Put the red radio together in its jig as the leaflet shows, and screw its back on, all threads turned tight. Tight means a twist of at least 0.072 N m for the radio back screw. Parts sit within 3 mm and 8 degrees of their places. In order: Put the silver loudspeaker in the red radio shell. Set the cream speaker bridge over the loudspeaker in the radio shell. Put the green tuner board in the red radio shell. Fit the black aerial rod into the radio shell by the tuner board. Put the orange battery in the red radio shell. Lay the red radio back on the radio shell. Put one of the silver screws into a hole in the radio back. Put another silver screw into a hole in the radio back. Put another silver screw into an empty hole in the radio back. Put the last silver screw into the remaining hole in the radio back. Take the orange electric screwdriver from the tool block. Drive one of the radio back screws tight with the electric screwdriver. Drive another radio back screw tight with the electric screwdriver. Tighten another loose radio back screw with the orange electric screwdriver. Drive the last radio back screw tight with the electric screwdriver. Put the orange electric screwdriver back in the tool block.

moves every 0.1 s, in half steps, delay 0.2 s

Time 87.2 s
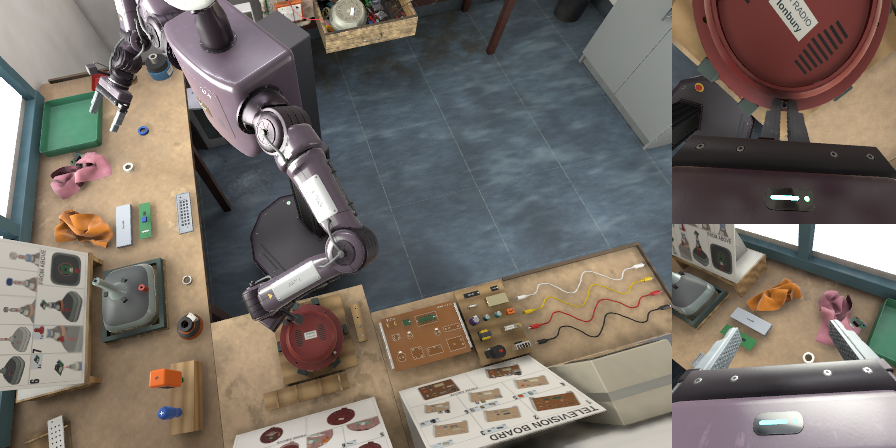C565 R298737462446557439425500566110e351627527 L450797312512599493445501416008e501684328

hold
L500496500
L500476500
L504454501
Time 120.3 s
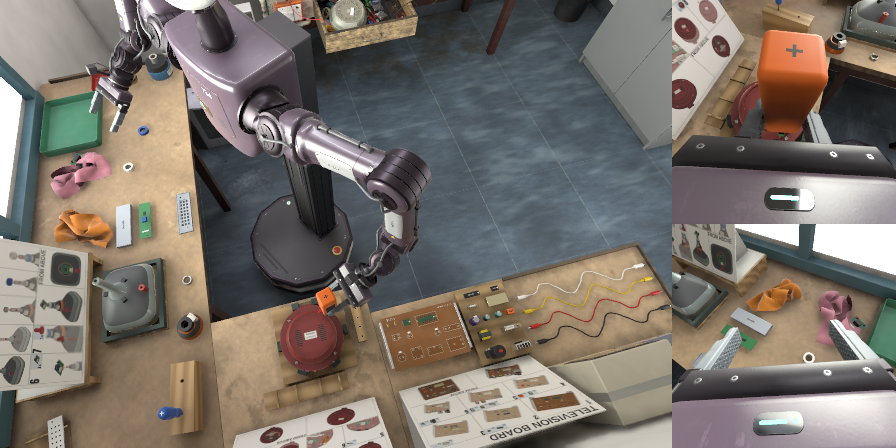C565 R299737461446557439425500566110e350627527 L482758314428557460452500588042e522644346

hold
L502498502
L502500502
hold
hold
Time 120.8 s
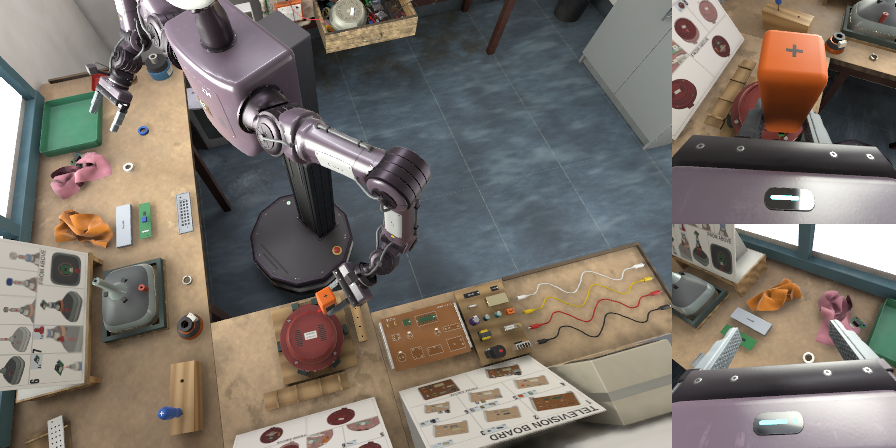C565 R299737462446557439425500566110e350628527 L482758314428557460452500588042e522644346

hold
L490508512
L480520519
L483526517
L492526509
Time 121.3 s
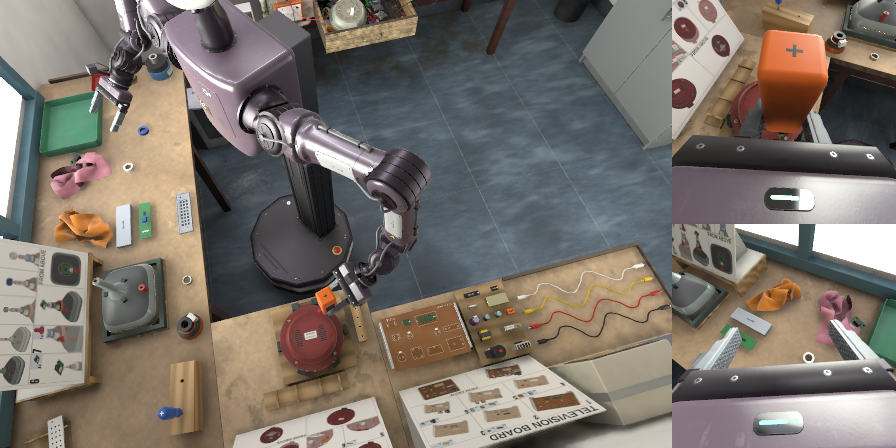C565 R299737462446557439425500566110e350628527 L481759315428557460452500588042e522645345

L497524504
L500522502
L502514502
L502516502
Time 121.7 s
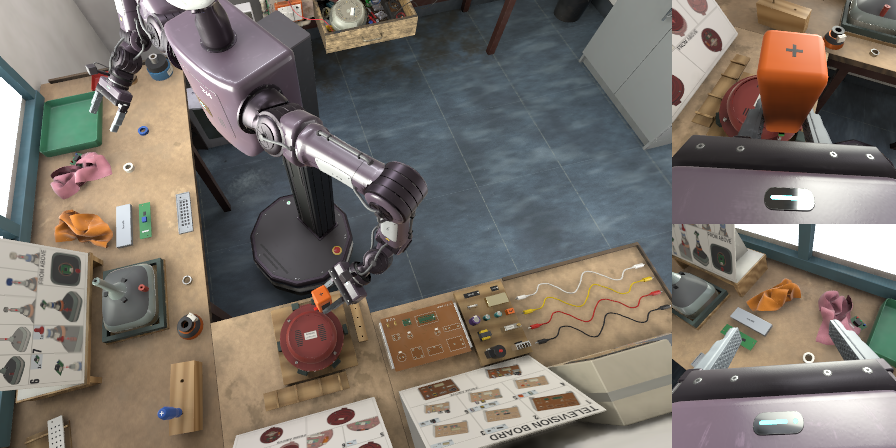C565 R299737462446557439425500566110e350628527 L478765317428557460452500588042e521651343

hold
hold
hold
hold
